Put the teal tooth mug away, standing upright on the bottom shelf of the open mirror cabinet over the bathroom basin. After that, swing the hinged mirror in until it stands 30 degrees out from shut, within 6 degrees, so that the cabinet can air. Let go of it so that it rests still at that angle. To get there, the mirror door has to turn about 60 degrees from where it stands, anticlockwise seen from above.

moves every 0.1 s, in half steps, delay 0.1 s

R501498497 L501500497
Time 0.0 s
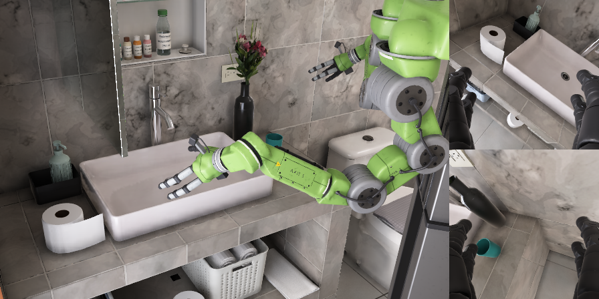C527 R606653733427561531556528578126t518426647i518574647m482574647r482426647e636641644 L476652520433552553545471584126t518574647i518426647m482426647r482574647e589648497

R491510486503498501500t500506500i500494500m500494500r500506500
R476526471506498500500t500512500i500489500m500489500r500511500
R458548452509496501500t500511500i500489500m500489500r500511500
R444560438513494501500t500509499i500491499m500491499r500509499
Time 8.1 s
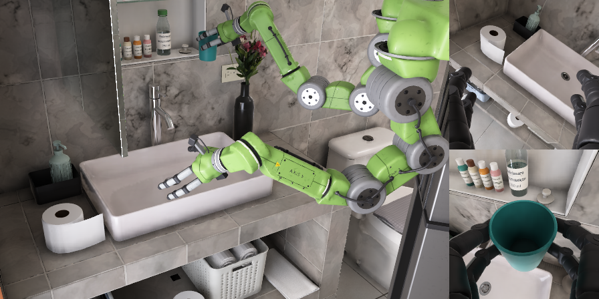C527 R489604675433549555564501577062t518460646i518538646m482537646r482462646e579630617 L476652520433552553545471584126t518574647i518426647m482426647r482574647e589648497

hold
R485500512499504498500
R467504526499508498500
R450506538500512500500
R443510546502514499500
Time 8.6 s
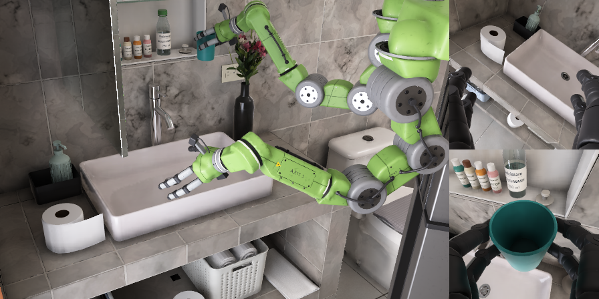C527 R486605677435550557566500575062t518460646i518538646m482537646r482462646e576628618 L476651520433552553545471584126t518574647i518426647m482426647r482574647e589648497

R438508550502516499500
R440508549500514500500
R445506547501512502500
R453506546503510501500
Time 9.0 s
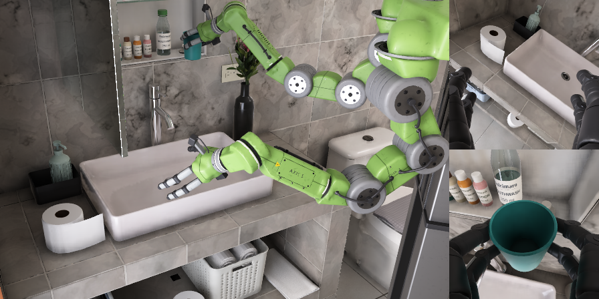C527 R472607688442551563574500568062t518460646i518538646m482537646r482462646e566620621 L476652520433552553545471584126t518574647i518426647m482426647r482574647e589648497

R463504544
R475504542
R485502540
R495500538
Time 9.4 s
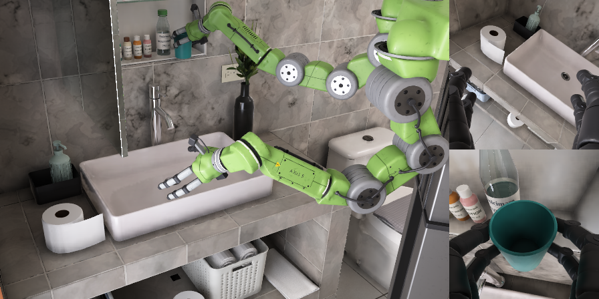C527 R464609697445551566577499564062t518460646i518538646m482537646r482462646e560612626 L476652520433552553545471584126t518574647i518426647m482426647r482574647e589648497

R503498535
R506498532
R508498531
R510498531
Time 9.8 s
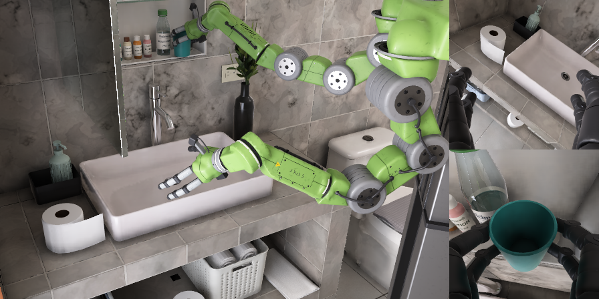C527 R463610705445551566576499564062t518460646i518538646m482537646r482462646e560609630 L476652520433552553545471584126t518574647i518426647m482426647r482574647e589648497

R508498527
R506498521
R505500513
R505504502
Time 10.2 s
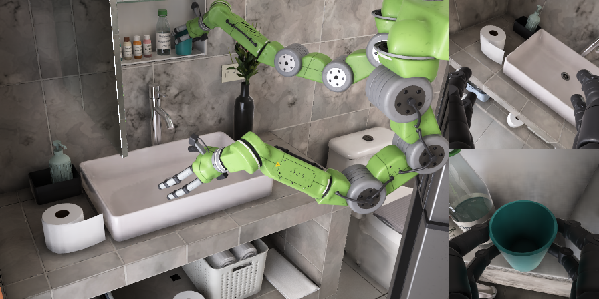C527 R464610711445550566576499564062t518460646i518538646m482537646r482462646e560607633 L476652520433552553545471584126t518574647i518426647m482426647r482574647e589648497

hold
hold
hold
Rt500515498i500476495m500477495r500524495
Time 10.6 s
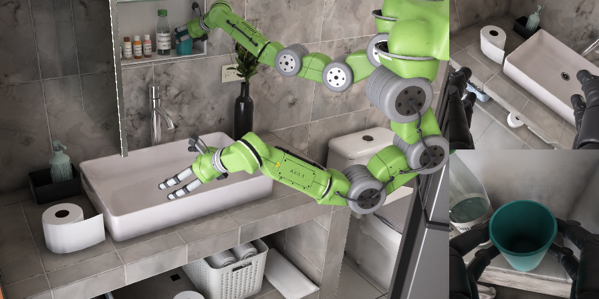C527 R464610712444550566576499564062t518460646i518538646m482537646r482462646e560607633 L476652520433552553545471584126t518574647i518426647m482426647r482574647e589648497

R502502499t500507500i500488499m500489499r500512499
Rt500499500i500500501m500500501r500500501
Ri500501500m500501500r500499500
Rt500499500i500501500m500501500r500499500
Rt500499500i500502500m500502500r500499500
Rt500497500i500503500m500503500r500497500
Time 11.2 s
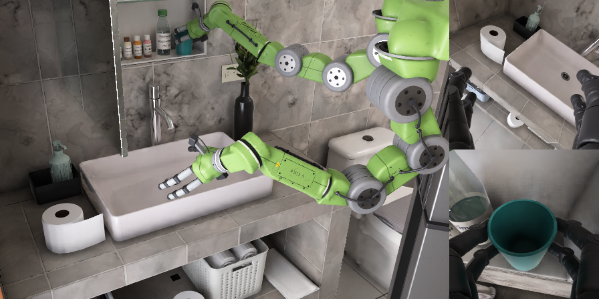C527 R464610712445550566576499564066t518457646i518540647m482539647r482459647e560607633 L476652520433552553545471584126t518574647i518426647m482426647r482574647e589648497

R502498499t500496500i500504500m500504500r500496500
Rt500498500r500497500
Rt500501500m500503500
Rt500501500
R509496490m500502500
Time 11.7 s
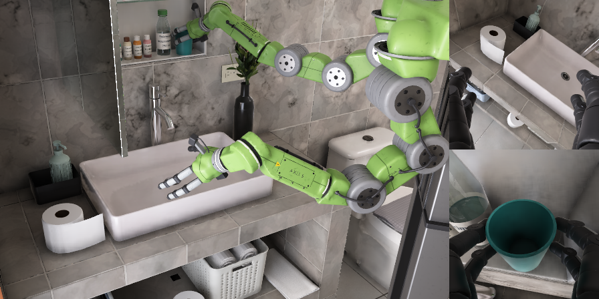C527 R464611712445550566576499564073t518455646i518544647m482543647r482456647e560607633 L476652520433552553545471584126t518574647i518426647m482426647r482574647e589648497

R517494478
R530492461
R542490447
R553490432
